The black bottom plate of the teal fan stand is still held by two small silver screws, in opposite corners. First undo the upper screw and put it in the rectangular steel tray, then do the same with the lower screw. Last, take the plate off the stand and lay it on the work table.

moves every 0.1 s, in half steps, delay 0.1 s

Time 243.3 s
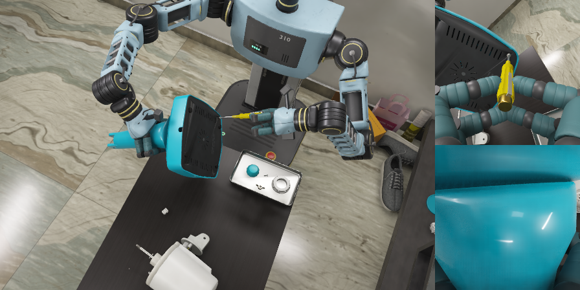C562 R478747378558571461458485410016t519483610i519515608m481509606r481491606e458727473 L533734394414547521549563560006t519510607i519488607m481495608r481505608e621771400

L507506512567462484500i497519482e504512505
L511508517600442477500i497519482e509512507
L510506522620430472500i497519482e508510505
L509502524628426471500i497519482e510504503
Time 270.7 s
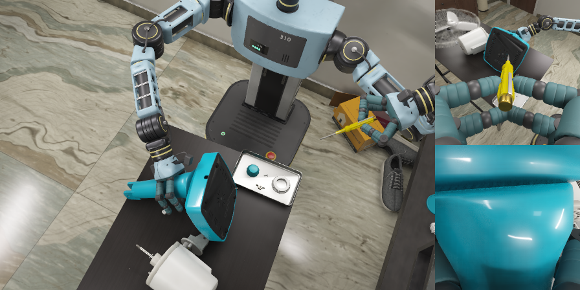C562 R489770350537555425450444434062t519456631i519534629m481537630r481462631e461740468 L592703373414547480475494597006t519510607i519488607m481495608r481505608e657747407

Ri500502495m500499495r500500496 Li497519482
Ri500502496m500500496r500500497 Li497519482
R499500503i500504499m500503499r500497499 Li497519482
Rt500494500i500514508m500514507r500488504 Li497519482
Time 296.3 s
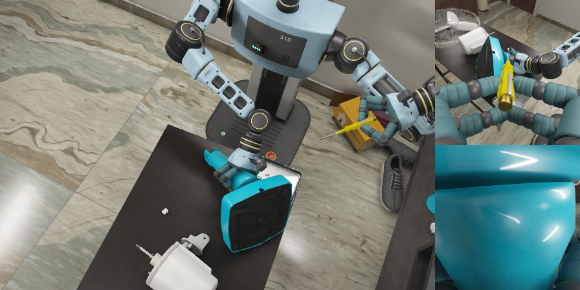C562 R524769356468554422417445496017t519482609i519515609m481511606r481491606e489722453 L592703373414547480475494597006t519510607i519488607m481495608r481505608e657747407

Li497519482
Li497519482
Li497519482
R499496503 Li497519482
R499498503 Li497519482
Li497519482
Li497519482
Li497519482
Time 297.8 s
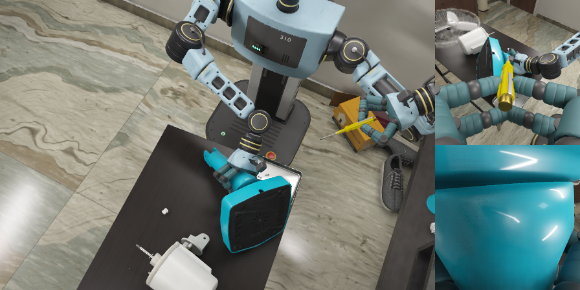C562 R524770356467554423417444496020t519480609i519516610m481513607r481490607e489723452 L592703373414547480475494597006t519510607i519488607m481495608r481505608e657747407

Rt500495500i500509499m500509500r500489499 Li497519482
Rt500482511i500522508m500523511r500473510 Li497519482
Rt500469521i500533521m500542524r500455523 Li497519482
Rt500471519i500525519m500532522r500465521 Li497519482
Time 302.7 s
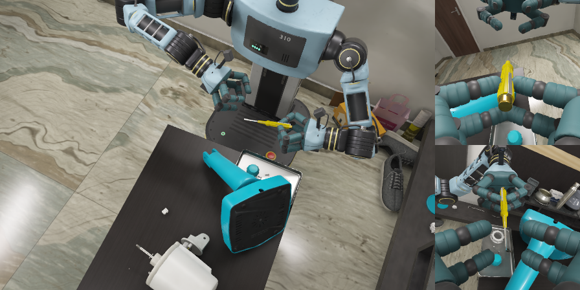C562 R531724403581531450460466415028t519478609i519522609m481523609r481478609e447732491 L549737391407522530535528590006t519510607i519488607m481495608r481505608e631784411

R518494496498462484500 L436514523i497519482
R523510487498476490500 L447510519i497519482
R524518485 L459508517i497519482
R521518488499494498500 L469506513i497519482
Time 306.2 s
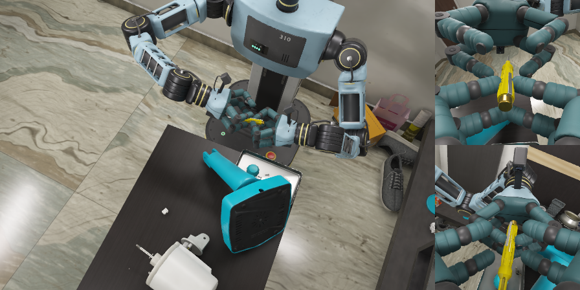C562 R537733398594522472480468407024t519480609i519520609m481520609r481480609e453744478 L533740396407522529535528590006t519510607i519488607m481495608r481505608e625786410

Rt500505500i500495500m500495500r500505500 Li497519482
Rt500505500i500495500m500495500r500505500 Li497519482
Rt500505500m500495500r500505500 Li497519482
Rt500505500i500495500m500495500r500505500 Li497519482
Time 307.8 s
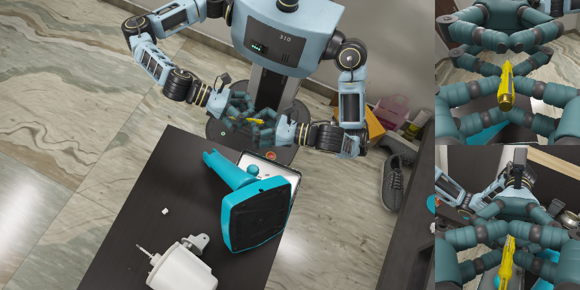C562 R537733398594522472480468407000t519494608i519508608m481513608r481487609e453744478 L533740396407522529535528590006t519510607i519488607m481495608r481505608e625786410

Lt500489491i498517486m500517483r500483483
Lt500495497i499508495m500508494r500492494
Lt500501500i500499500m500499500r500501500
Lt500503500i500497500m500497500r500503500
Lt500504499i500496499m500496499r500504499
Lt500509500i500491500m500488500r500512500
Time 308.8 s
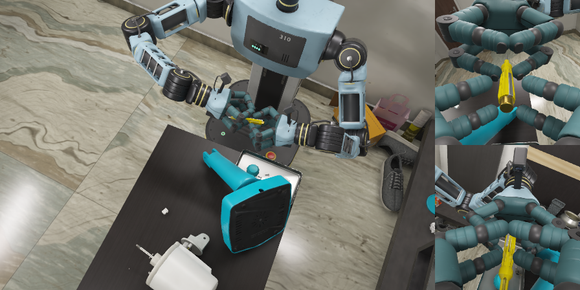C562 R537733398594522472480468407000t519494609i519508608m481513608r481487609e453744478 L533740396407522529535528590026t519521609i519478608m481482609r481518609e625786410

hold
Lm500499500r500501500
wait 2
R488500507 L516496496
R474502509500502500500 L535490492
R454504508502516499500 L560482485
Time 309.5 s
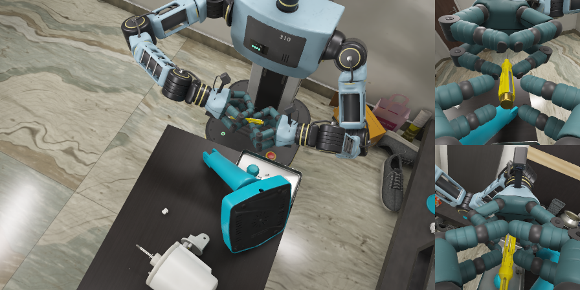C562 R536733398594522472480468407000t519494609i519508608m481513608r481487609e453744478 L534740396407522529535528590024t519520609i519480609m481480609r481520609e625786410

R441504502506530500500 L580474480e530492500
R436506493509546501500 L599464479
R440506486511556502500 L608456480
R444506480513562502500 L607452485
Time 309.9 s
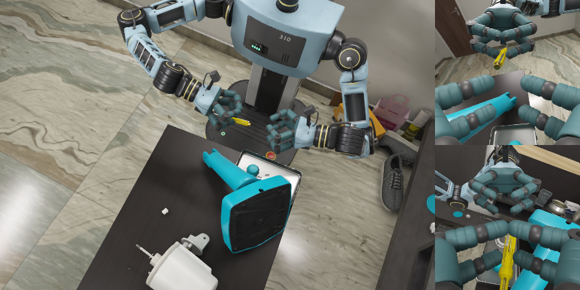C562 R527734397588523457464471411000t519494609i519508608m481513608r481487609e449744486 L547736392407522529534528590024t519520609i519480609m481480609r481520609e630785410

R447506477513564500500 L598454488
R447506472513564500500e489424551 L580460492500502500500
R447508470512566498500 L562468495
R445510467512566498500 L539478497
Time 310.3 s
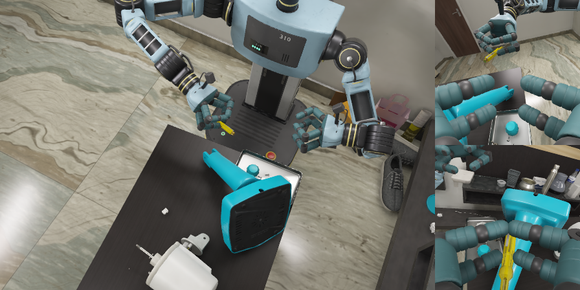C562 R518735392568528432436477427000t519494609i519508608m481513608r481487609e445735495 L562729390407521529535528590024t519520609i519480609m481480609r481520609e636781410

R447514464511566496500
R445518458511564496500 L509496501
R442522451509566495500
R439526441508568493500
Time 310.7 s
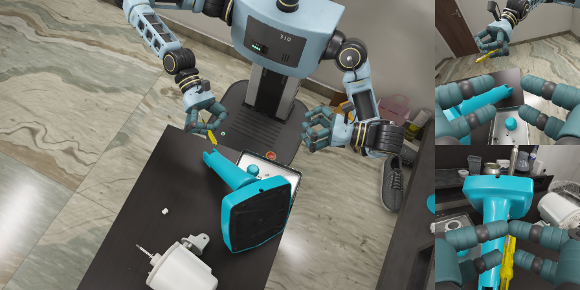C562 R509739386541532415414483452000t519494609i519508608m481513608r481487609e447721499 L566727390407522530535528589024t519520609i519480609m481480609r481520609e638780409

R436530434507570491500
R434532430505570490500
R436536428505568490500e529520421 L501498502
R436538428505568490500e540512416
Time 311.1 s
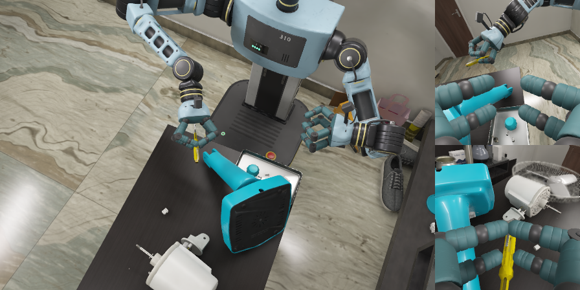C562 R499744375510535407402489485000t519494609i519508608m481513608r481487609e449723491 L566728390407522530535528589024t519520609i519480609m481480609r481520609e638780409

R435540426507568489500
R437544425507570491500
R435550421507568491500
R435564413507566491500
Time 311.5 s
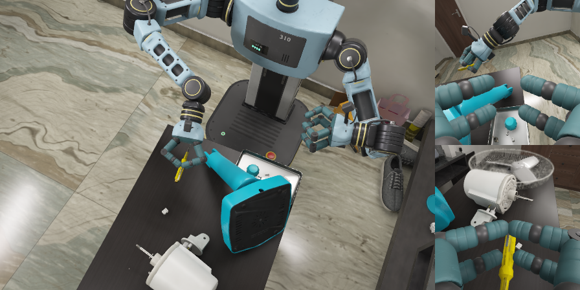C562 R486752361476540412403495525000t519494609i519508608m481513608r481487609e458725474 L566727390407522530535528589024t519520609i519480609m481480609r481520609e638780409

R434578405507562491500
R439592403505552492500
R447600406502540493500
R458594419501528496500
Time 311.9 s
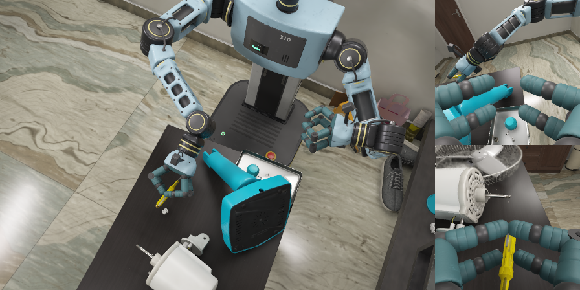C562 R477763347455544422413498549000t519494609i519508608m481513608r481487609e468730462 L566728389407522530535528589024t519520609i519480609m481480609r481520609e638780409

R467582433499520498500
R475566449499514498500
R483550464499510498500
R489532481
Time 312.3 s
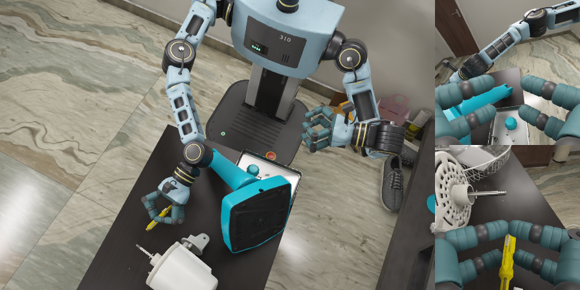C562 R471775336447545428419500559000t519494609i519508608m481513608r481487609e484740452 L566728389407522530535528589024t519520609i519480609m481480609r481520609e638780409

R495518493
hold
R499504503500502500500
hold
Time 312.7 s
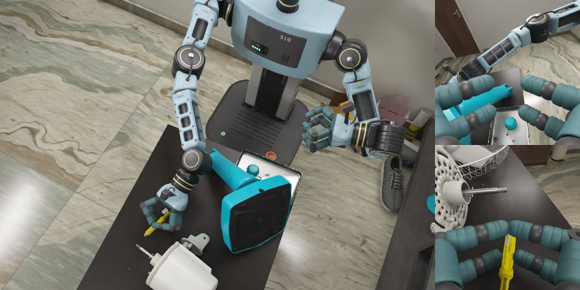C562 R470778334446545429420500560000t519494609i519508608m481513608r481487609e491744449 L566727390407522530535528589024t519520609i519480609m481480609r481520609e638780409

hold
hold
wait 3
R500498506
R498498507 L497498503
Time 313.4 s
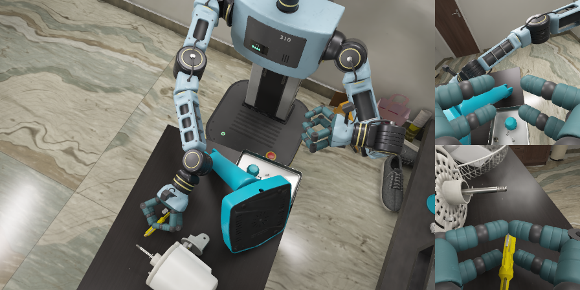C562 R470778334446545429421500561000t519494609i519508608m481513608r481487609e492744449 L566728389407521530535528589024t519520609i519480609m481480609r481520609e638780409

R498498507
hold
hold
hold
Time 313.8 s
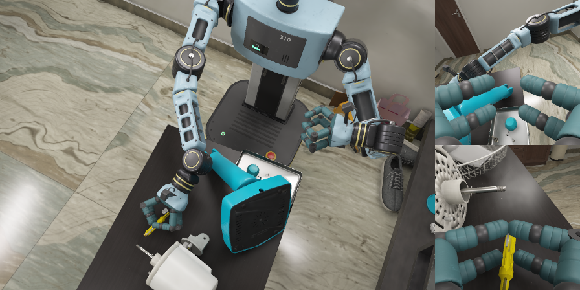C562 R470778334446545429421500561000t519494609i519508608m481513608r481487609e491744449 L566727390407522530535528589024t519520609i519480609m481480609r481520609e637780409

R499512504
R499526504
R499534504
R499532504
R499526504
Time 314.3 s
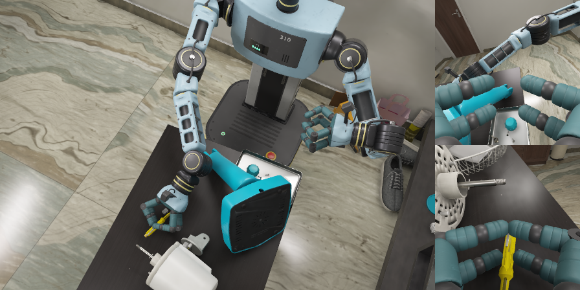C562 R470782334446545429421500561000t519494609i519508608m481513608r481487609e492746449 L565727390407522530535528589024t519520609i519480609m481480609r481520609e637780409

R499522504
R499514504
hold
hold
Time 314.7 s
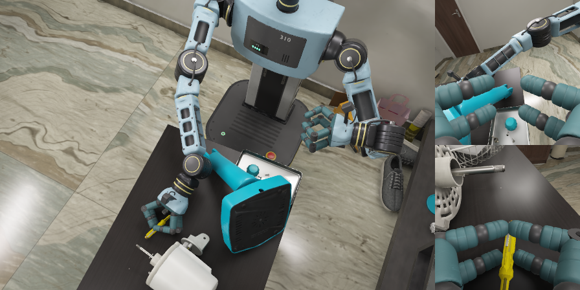C562 R470786334446545429421500561000t519494609i519508608m481513608r481487609e494748449 L566727390407522530535528589024t519520609i519480609m481480609r481520609e637780409

hold
Rt500500499i500500499r500501499
Rt500494500i500505500m500502500r500498500
Rt500488501i500510501m500505501r500494501
Rt500487501i500511501m500506501r500493501
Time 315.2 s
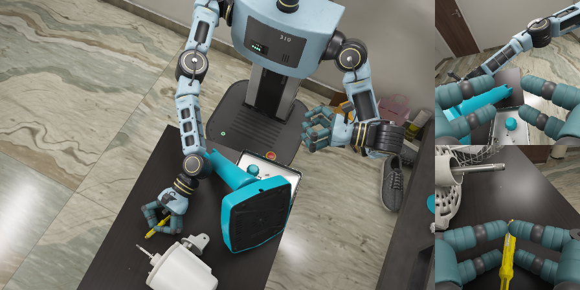C562 R470786334446545429421500561002t519491608i519510608m481514608r481487609e494748449 L566727390407522530535528589024t519520609i519480609m481480609r481520609e637780409

Rm500506501r500493501
Rm500505500
Rm500504500r500496500
hold
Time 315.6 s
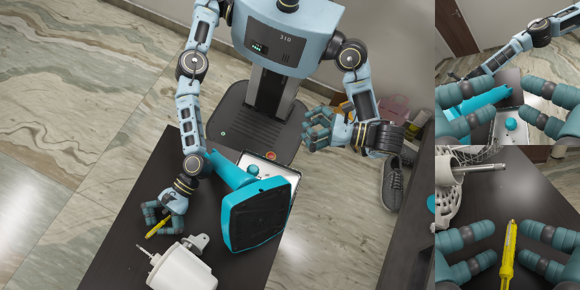C562 R470786334446545429421500561023t519480609i519519609m481520609r481481609e494748449 L566727390407521530535528589024t519520609i519480609m481480609r481520609e637780409

hold
Rr500498501
Rm500501501
hold
Rr500499501
hold
Rm500500501r500500501
R499494504500500500500t500491504i500509504m500510505r500490505 L504498501
R500482506t500480515i500522519m500529520r500471520 L512496498
R502468512t500474520i500528521m500540521r500460521 L521494493
R505454519m500532516r500468516 L529490487
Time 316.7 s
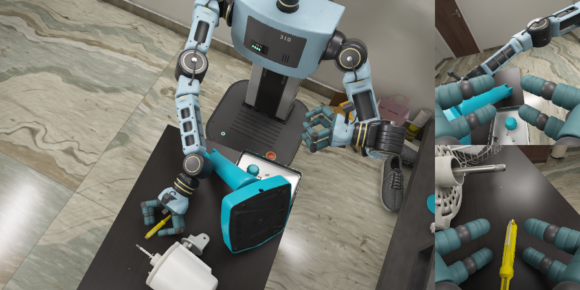C562 R470785334446545429420500561040t519471616i519527615m481529616r481471616e493747449 L566727389407521530535528589024t519520609i519480609m481480609r481520609e638779409

R514440533503498501500t500491507i500513506m500512506r500487506 L538488482
R525426553503496503500t500496502i500505502m500496501r500503501 L546486479
R535418574506492504500m500492500r500508500 L551484477
R543416589508490505500r500507499 L551484475
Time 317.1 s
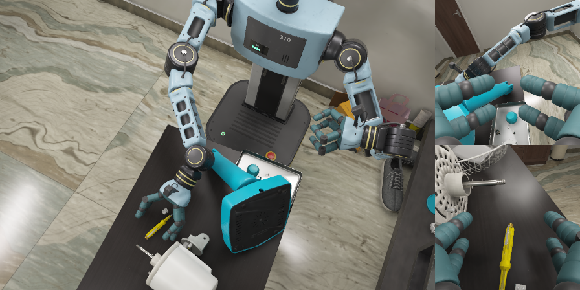C562 R472777338446545429420499560081t519452631i519549631m481556632r481443632e484741452 L572726386407521530535528589024t519520609i519480609m481480609r481520609e639778408

R549416595508490505500 L549486476
R554418597509488507500 L544486480
R562424597512484510500t500499500e459438540 L539488484
R572432595516480515500 L531490487
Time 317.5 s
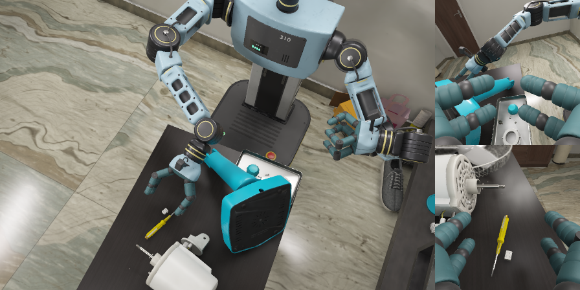C562 R480764352449546428417494555083t519451631i519550631m481550631r481450631e472731459 L580724382407521530535528589024t519520609i519480609m481480609r481520609e642775408

R586442590518474521500 L524492491e517486500
R596452584521468524500
R603460580523466528500
R606464577525464529500
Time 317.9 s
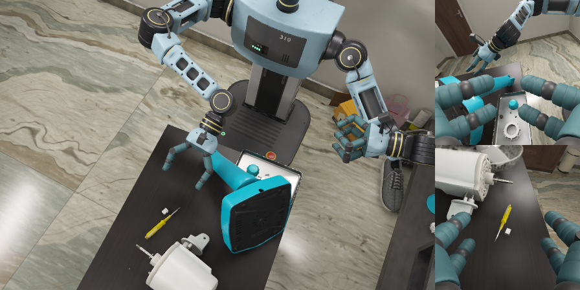C562 R493754366454548425411481542083t519450631i519550631m481550631r481450631e468722465 L584723380407521530535528589024t519520609i519480609m481480609r481520609e644773407

R609468573525462529500
R612474570524462532500
R620484561522462530500
R624500549520464531500
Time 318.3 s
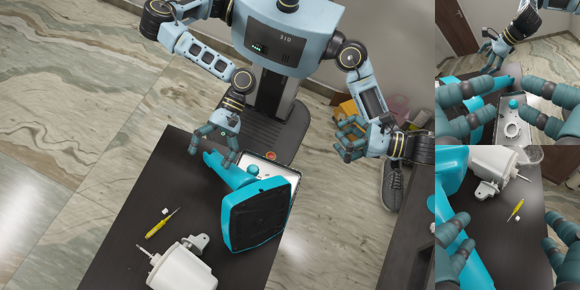C562 R510749377461551423410463521083t519450631i519550631m481550631r481450631e470715466 L585722380407521530535528589024t519520609i519480609m481480609r481520609e644772407

R618518528516466528500
R597532503513472525500
R565540481509478518500
R530540466
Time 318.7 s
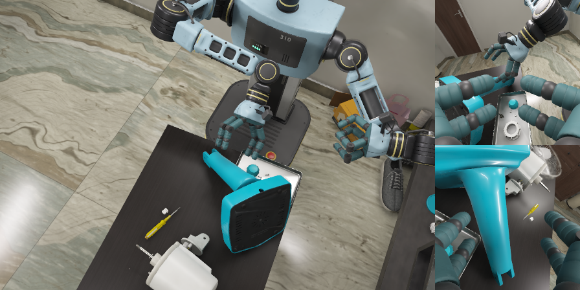C562 R529751383467552421415447500083t519450631i519550631m481550631r481450631e479712461 L585722380407521530535528589024t519520609i519480609m481480609r481520609e644772407

R505530466
R496518478
L499498503
hold
